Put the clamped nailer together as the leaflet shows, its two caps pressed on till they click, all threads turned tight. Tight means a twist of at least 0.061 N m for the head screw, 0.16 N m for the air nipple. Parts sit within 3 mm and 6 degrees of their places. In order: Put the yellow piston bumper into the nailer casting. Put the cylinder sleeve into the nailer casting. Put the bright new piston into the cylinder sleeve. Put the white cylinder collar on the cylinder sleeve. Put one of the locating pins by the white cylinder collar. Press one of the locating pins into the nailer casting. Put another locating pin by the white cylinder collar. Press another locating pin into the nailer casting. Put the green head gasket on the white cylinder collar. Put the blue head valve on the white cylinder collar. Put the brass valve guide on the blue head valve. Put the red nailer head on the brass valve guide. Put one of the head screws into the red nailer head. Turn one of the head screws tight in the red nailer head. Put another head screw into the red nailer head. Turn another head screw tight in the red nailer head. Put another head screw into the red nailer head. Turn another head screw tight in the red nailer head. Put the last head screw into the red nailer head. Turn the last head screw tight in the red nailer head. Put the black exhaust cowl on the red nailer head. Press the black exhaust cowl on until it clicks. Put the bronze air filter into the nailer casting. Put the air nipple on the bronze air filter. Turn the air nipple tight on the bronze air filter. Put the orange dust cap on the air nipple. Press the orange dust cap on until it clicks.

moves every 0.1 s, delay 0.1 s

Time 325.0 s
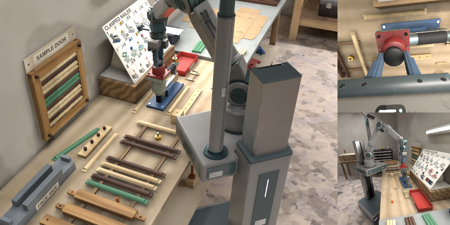C536 R488740664500600500541500591041e519635596

R500500500500500500512
hold
hold
hold
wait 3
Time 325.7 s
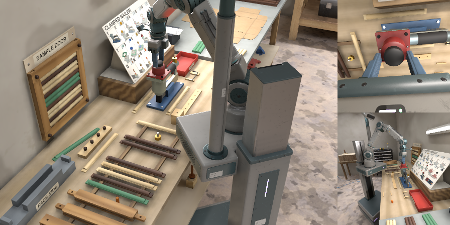C536 R488740664500600500541500591053e519635596

hold
R500492500
R500486500500500500460e504496494
R501488500500500500460e502497495
R500496500500500500468
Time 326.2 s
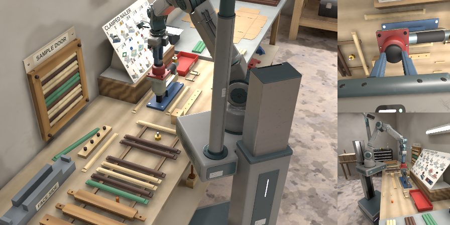C536 R488736664500600500541500591017e520634595

hold
hold
hold
hold
R501503500
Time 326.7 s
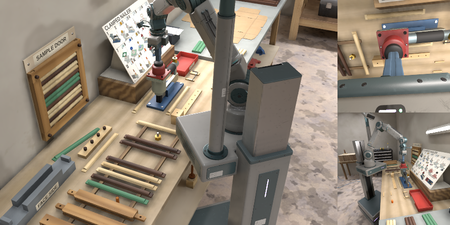C536 R488736664500600500541500591000e520634595

R501505500
R500504500
hold
hold
R500506499
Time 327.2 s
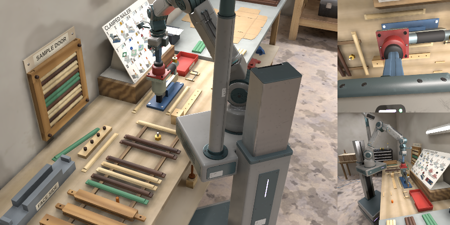C536 R488737664500600500541500591000e520634595

R500511499
R501514499
R501516499
R500516499
hold
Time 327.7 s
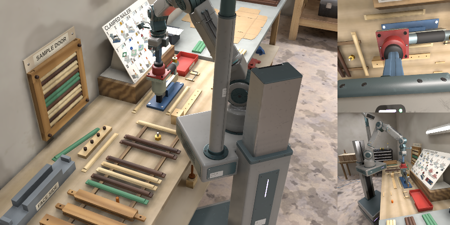C536 R488737664499600501541500591000e520634595

hold
R500511499
R500506500
R500501500
R500497500
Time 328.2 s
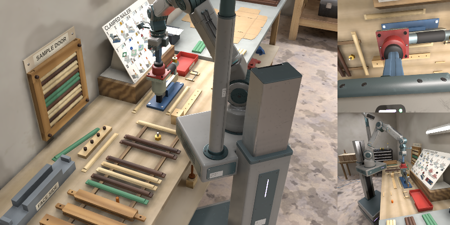C536 R488737664500600500541500591000e520635595

R500493500
R499491497500499500516
R496490482500495500500
R492491465500491500527
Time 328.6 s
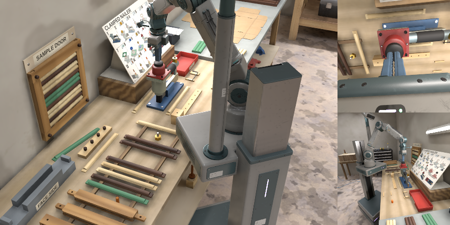C536 R488735663500600500540500592015e521634594

R489497452500488500500
R488506448500486500500e514490476
R488512447500485500500
R488514446500486500500
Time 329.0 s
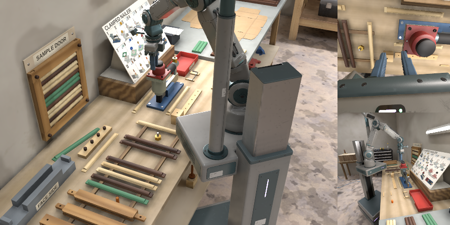C536 R484735643500600500523500597030e528629586

R488514446500486500500
R488515447499486500500
R488515447499486500500
R488515447500486500500
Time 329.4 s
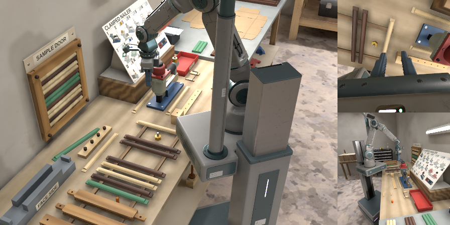C536 R479741621500600500502500600030e532627579

R488515447500486500500e497501482
R488516446500486500500
R488516447499486500500
R488515447499486500500
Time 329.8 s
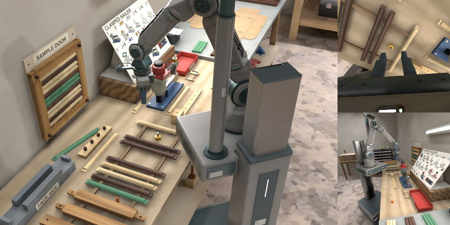C536 R474748598500600501482499598030e531627572

R488515447499486500500
R488515447500486500500
R488515447500486501500e489509478
R488515447500486501500e488510476
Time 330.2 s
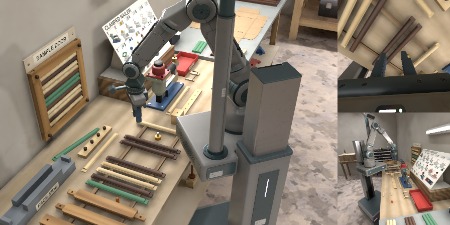C536 R469754576501600500462500593030e527629565

R488515447499486500500e487511477
R488516447499486500500
R488516447500486500500
R488515447500486500500
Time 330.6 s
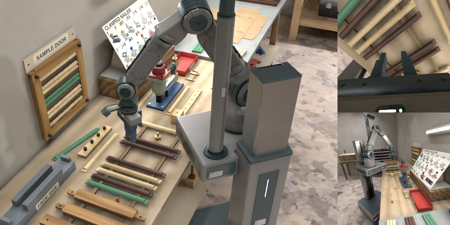C536 R464761553500600500444500583030e521634555

R488515447499486500500
R488515447499486501500
R488515447500486501500
R488516447500486500500e490522472
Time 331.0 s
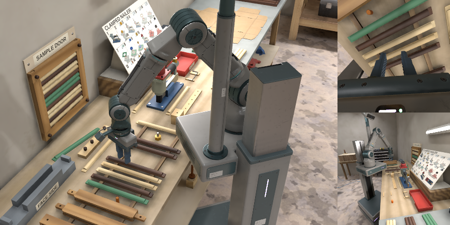C536 R459767531500600500428500570030e516641545

R488519449500487500500e488525472
R490523453499488500500e485526477
R493526466499491500500e485524484
R496526481500494500500e487520490
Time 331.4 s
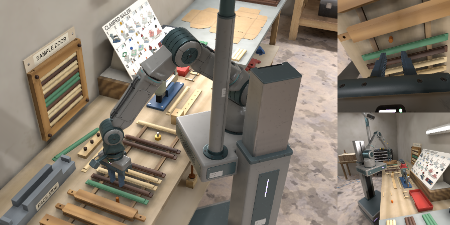C536 R455776510501600500417500555030e511651534

R498516493e492512495
R499505498499500501500
hold
hold
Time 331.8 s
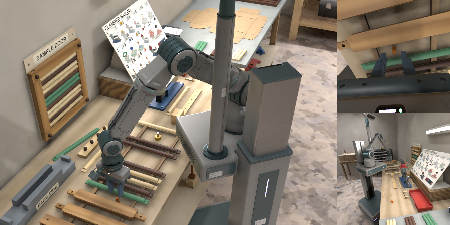C536 R454781507500600500415500553030e507657531

R501510502
R501520503500500500496
R501523503
R501518501
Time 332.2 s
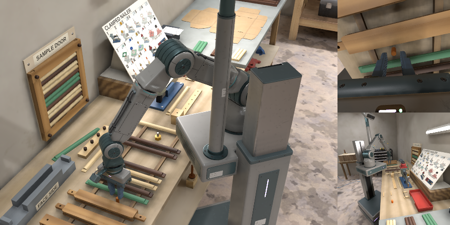C536 R454787508500600500415500553026e505659531

R501509500
hold
R500500500
hold
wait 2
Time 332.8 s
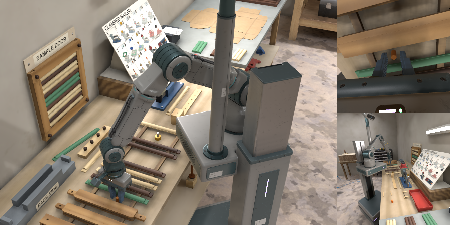C536 R454790508500600500415500553026e503662530

R500499500500500500495
hold
hold
R500500500500500500495
hold
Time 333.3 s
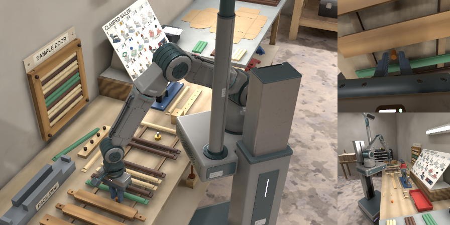C536 R454790508500600500415500553016e503662530

R501500500500500500495
hold
R500500500500500500497
hold
R500500501500500500497
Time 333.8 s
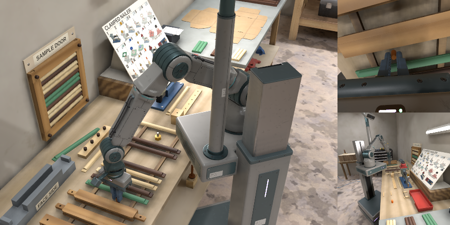C536 R454790508500600500415500553011e503662530

R500500501500500500497
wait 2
R500485500
R501469501
R504459510500502500500
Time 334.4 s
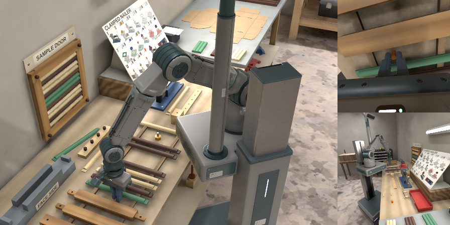C536 R454788508500600500415500553011e504661530

R507460522500505500500e520469516
R509465536500507500500e520469520
R512472544500509500500
R514478550500510500500
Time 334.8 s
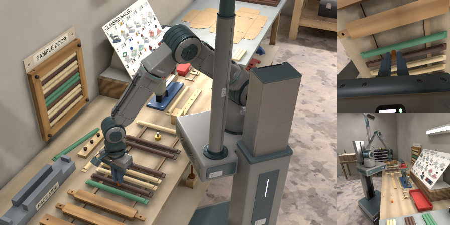C536 R456772516500600500418500557011e512648537

R514481552500511500500
R514483552501511499500
R515483552501511499500
R515483552500511500500
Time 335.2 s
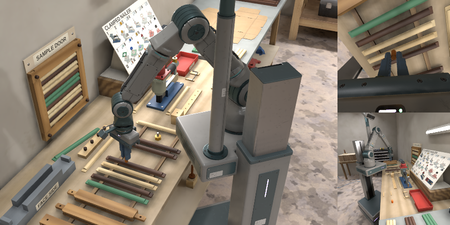C536 R462764538500600500428500570011e518638549

R514483552500511500500
R514483552500510499500
R514483551501510499500e518488519
R515483551501511500500e518489518
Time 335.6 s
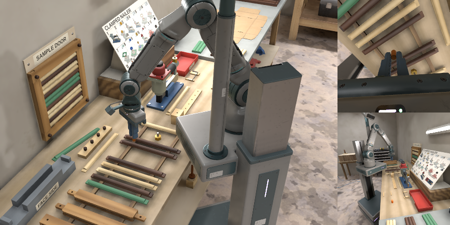C536 R468757559500600499440500580011e525631560

R515483551500511500500e518490519
R514483552500511500500
R514483552500511500500
R514483552501511500500
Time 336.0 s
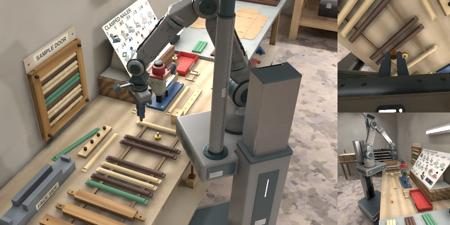C536 R474750581500600499453500588011e533627569

R514483552501511499500
R514483552501511499500
R514483552500510500500
R515483552500510500500
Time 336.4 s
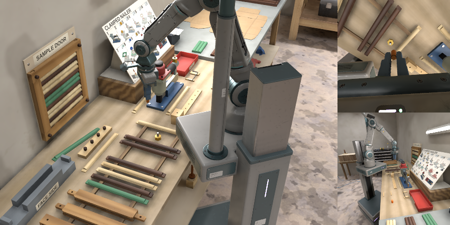C536 R479742603500600500468500595011e538624576

R514483552500511500500
R514484551501511500500
R514484551501511500500e496501509
R515484552500511500500e491503509
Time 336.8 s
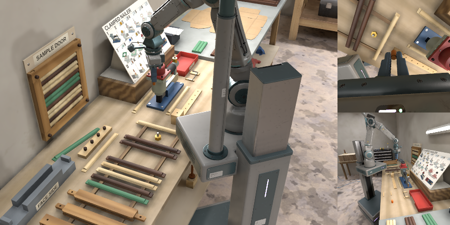C536 R485735625500600500483500599011e541624581

R514485552500511500500
R514487553500511500500
R515490554501511499500
R515494554501511499500
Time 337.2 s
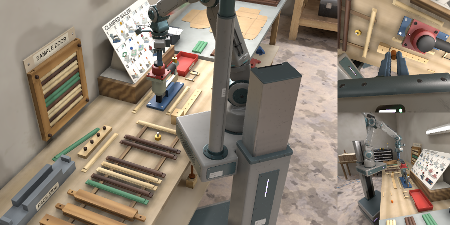C536 R491729647500600499499501600011e536625586

R515498554500511500500
R515503554500511500500
R515507554500511500500
R514512552501511500500e478522534
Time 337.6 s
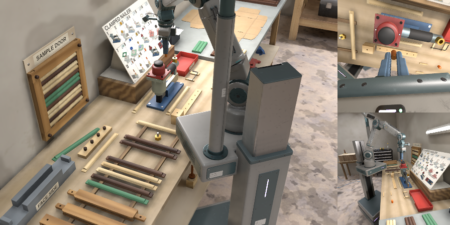C536 R498728672500600499517501599011e526633601

R514516551501511500500e479525536
R514521550501511500500e483527539
R514525548500510501500e487529540
R512529543500509501500e490529538
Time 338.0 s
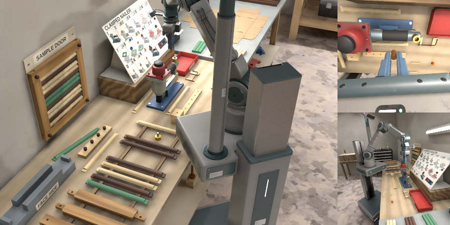C536 R503734691501600500531500595011e520641613

R510531536501508500500
R506526521
R502518507
R500508500
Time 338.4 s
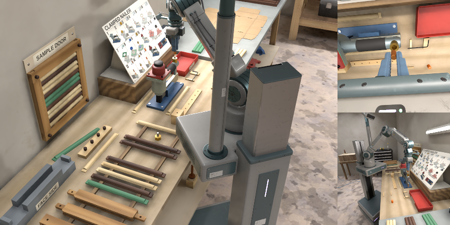C536 R507746706500600500541500591011e516652626

R500503499
R500500500
hold
hold
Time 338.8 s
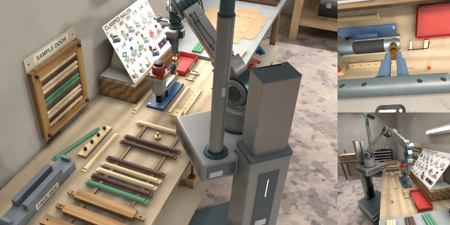C536 R507749706500600500541500591011e516653627

hold
R500502500
R500503499
R500504499
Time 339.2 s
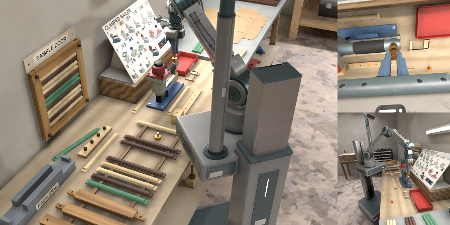C536 R507749706500600500541500591011e516653627

R500503500
R500502500
R500502500
R500502500
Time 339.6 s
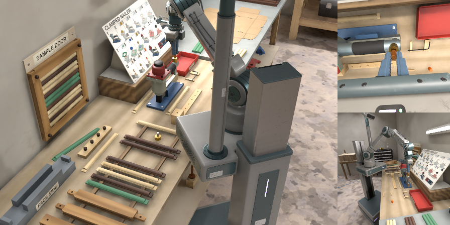C536 R507750706500600500541500591011e516653627

R500502500
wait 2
R500500500
hold
R500501500
R500508500
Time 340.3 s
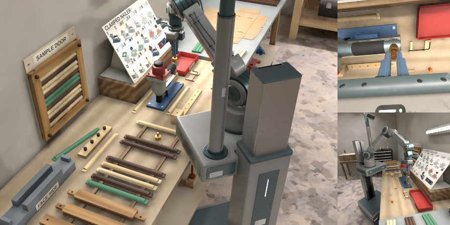C536 R507751706500600500541500591011e516654628

R500514500
R500511500
hold
hold
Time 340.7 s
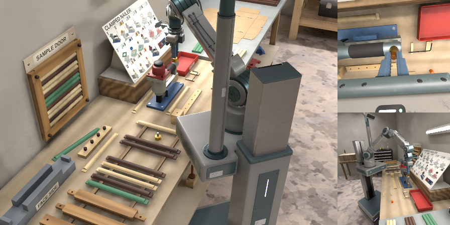C536 R507755706500600500541500591011e515655629

R501500500500500500511
hold
hold
hold
